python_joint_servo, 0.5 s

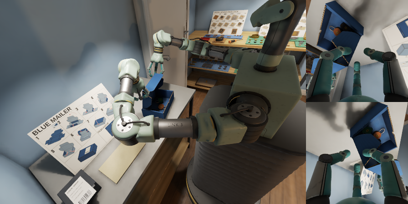R joints 86 28 -63 78 130 -116 -31, 596 -115 192, 8 36 -93, -51 82 27, 38, tips 0 -28 147, 24 11 146, -24 14 147. L joints 90 36 -71 97 124 -106 -5, 556 118 191, 19 -31 -93, 20 94 -27, 39, tips 0 28 146, 24 -10 146, -24 -14 147. Torso joints 341. Base. Camera 94 581 677, 48 -59 -65, -84 -53 -13
right.servo_j([1.503, 0.496, -1.096, 1.365, 2.274, -2.033, -0.544])
right.gripper.move(0.038)
right.move_thumb(0.000, -0.028, 0.147)
right.move_index(0.024, 0.011, 0.146)
right.move_middle(-0.024, 0.014, 0.147)
left.servo_j([1.568, 0.625, -1.242, 1.695, 2.165, -1.843, -0.088])
left.gripper.move(0.039)
left.move_thumb(0.000, 0.028, 0.146)
left.move_index(0.024, -0.010, 0.146)
left.move_middle(-0.024, -0.014, 0.147)
torso.move(0.341)
base.move(0.000, 0.000, 0.000)

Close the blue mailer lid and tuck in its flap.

right.servo_j([1.353, 0.627, -1.014, 1.719, 2.098, -1.914, -0.465])
right.gripper.move(0.041)
right.move_index(0.025, 0.020, 0.148)
left.servo_j([1.496, 0.695, -1.250, 2.000, 1.947, -1.758, 0.063])
left.gripper.move(0.042)
left.move_index(0.025, -0.019, 0.147)
torso.move(0.343)
